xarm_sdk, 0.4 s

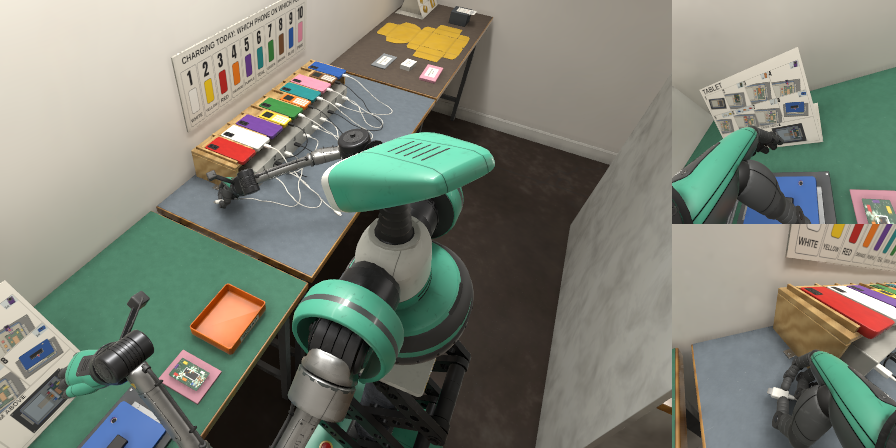R 689 -207 23, 34 27 -90, 63 -78 0, 1, tips 18 35 106, 20 58 108, 6 43 68, -10 40 60, -21 40 54. L 436 428 203, 7 -16 -98, -91 -42 0, 96, tips 15 12 123, 21 -106 124, 4 -106 125, -13 -107 122, -28 -104 102. Base. Camera -68 575 1014, 27 -64 -72, -89 -45 6
right.set_servo_cartesian([689.4, -206.8, 22.7, 179.7, -25.5, 39.2])
right.set_gripper_position(6)
right.move_thumb(17.6, 35.0, 106.0)
right.move_index(20.4, 58.1, 108.5)
right.move_middle(6.0, 43.3, 67.7)
right.move_ring(-9.6, 39.9, 59.8)
right.move_little(-21.0, 40.0, 54.1)
left.set_servo_cartesian([436.1, 428.3, 202.7, 179.8, -10.2, -64.9])
left.set_gripper_position(850)
left.move_thumb(15.1, 12.0, 123.1)
left.move_index(21.1, -105.7, 124.2)
left.move_middle(4.0, -106.2, 125.3)
left.move_ring(-12.5, -106.9, 121.5)
left.move_little(-28.1, -104.4, 102.2)
base.move(0.0, 0.0, 0.0)

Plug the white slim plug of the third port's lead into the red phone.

right.set_servo_cartesian([638.3, -219.1, 86.0, 180.2, -25.4, 30.4])
right.set_gripper_position(3)
right.move_thumb(19.0, 46.6, 99.4)
right.move_index(21.1, 45.0, 100.4)
right.move_middle(6.0, 43.3, 63.7)
right.move_ring(-9.6, 40.9, 57.4)
right.move_little(-21.2, 41.1, 51.0)
left.set_servo_cartesian([435.8, 428.1, 202.9, 179.9, -10.2, -64.9])
